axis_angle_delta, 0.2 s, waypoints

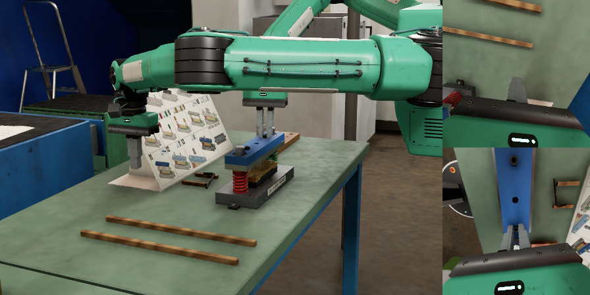R 513 -61 138, 1 1 -100, 99 15 1, 11. L 715 250 121, 0 0 -100, 100 0 0, 0. Base. Camera -46 1349 513, 42 -87 -26, -90 -43 -3

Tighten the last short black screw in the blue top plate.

right position: -0.1 0.0 -0.1; rotation: -0.04 0.92 0.39 0.5; gripper: 2.1
left position: 0.0 0.0 0.0; rotation: 0.10 -0.38 0.92 0.6; gripper: 0.0
base: -0.1 0.0 0.0
